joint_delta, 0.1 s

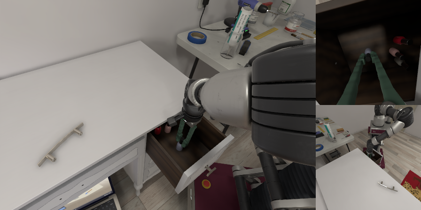R joints -25 82 -48 113 101 49 46, 454 -105 72, 0 1 -100, 71 -71 -1, 15. Torso joints 184. Camera 562 279 671, 1 -68 -73, -99 -12 9

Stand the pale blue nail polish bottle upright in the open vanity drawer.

R504510508492512495495485
